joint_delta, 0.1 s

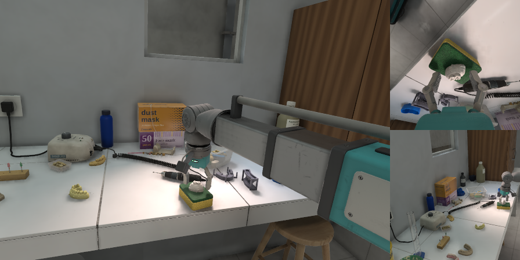R joints 74 80 126 -5 -87 55, 229 -675 51, -6 -8 -99, 78 -62 0, 54. Torso joints 525. Camera 427 -108 377, -29 -92 -27, -96 29 6

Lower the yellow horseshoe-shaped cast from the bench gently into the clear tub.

T507
